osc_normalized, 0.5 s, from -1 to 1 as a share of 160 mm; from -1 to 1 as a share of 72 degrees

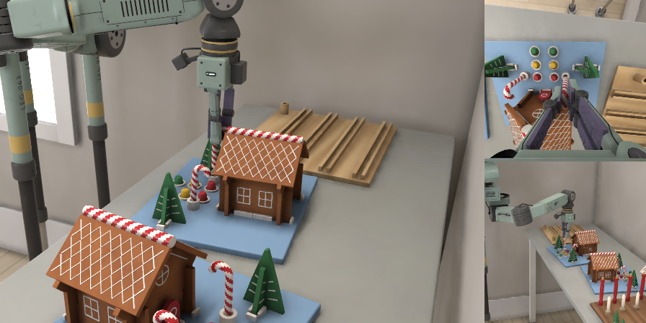R 611 -162 116, 0 0 -100, -10 99 0, 9. Base. Camera 1005 -1017 474, -34 85 -40, 92 39 3

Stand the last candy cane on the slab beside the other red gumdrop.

[-0.001, -0.001, -0.051, 0.004, 0.001, 0.001, 0.86, 0.000, 0.000, 0.000]
